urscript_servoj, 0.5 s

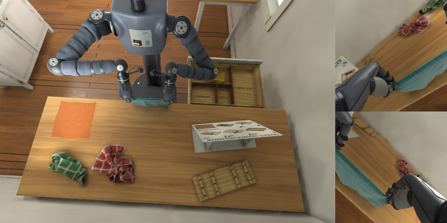R joints 88 35 -96 135 45 -88 93, 424 -58 300, 3 0 -100, 99 16 3, 0, tips 14 37 125, 22 50 126, 4 49 125, -13 47 121, -27 49 109. L joints 38 42 -41 140 33 -106 59, 426 164 298, 0 0 -100, -100 2 0, 0, tips 15 -39 125, 21 -51 126, 4 -48 125, -13 -47 122, -28 -49 109. Torso joints 744. Base. Camera 790 173 1202, -30 0 -95, -4 100 1
servoj([1.5304, 0.6094, -1.6777, 2.3475, 0.7817, -1.5275, 1.6268]) # right
rq_move(255) # right
set_thumb([0.014, 0.037, 0.125]) # right
set_index([0.022, 0.050, 0.126]) # right
set_middle([0.004, 0.049, 0.125]) # right
set_ring([-0.013, 0.047, 0.121]) # right
set_little([-0.027, 0.049, 0.109]) # right
servoj([0.6560, 0.7331, -0.7158, 2.4410, 0.5702, -1.8549, 1.0267]) # left
rq_move(255) # left
set_thumb([0.015, -0.039, 0.125]) # left
set_index([0.021, -0.051, 0.126]) # left
set_middle([0.004, -0.048, 0.125]) # left
set_ring([-0.013, -0.047, 0.122]) # left
set_little([-0.028, -0.049, 0.109]) # left
set_torso([0.744])
set_base([0.000, 0.000, 0.0000])

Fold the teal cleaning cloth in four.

servoj([1.5319, 0.6120, -1.6742, 2.3308, 0.7866, -1.5157, 1.6111]) # right
set_thumb([0.017, 0.053, 0.119]) # right
set_index([0.020, 0.041, 0.121]) # right
set_middle([0.004, 0.045, 0.123]) # right
set_ring([-0.013, 0.048, 0.121]) # right
servoj([0.6753, 0.7262, -0.7081, 2.4219, 0.5857, -1.8576, 1.0157]) # left
set_thumb([0.016, -0.053, 0.120]) # left
set_index([0.021, -0.042, 0.123]) # left
set_middle([0.004, -0.045, 0.124]) # left
set_ring([-0.013, -0.048, 0.122]) # left
set_base([0.000, 0.000, 0.0004])
